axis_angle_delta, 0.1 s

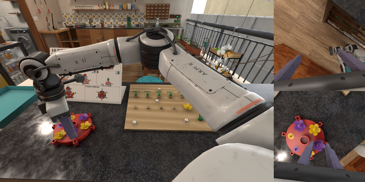R 515 -51 62, 0 0 -100, -99 10 0, 41. L 352 408 278, 0 0 -100, 0 -100 0, 128. Base. Head -40 34. Camera 138 -57 437, 63 -53 -56, -65 -76 0

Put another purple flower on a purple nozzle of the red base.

right position: 0.2 0.0 -0.5; gripper: 3.7
head: 0.1 0.0
